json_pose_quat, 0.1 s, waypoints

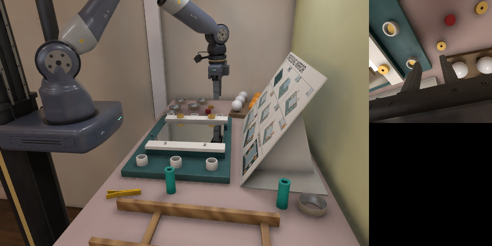R 499 299 106, 1 0 -100, 13 99 0, 37. Base. Camera 558 -658 375, -19 91 -37, 98 18 -5
{"arm": {"position": [0.499, 0.299, 0.106], "rotation": [0.005, 0.064, 0.998, 0.000], "gripper": 0.037}, "base": [0.000, 0.000, 0.000]}

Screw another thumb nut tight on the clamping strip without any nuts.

{"arm": {"position": [0.502, 0.324, 0.100], "rotation": [0.004, -0.117, 0.993, -0.001]}, "base": [0.000, 0.000, -0.001]}
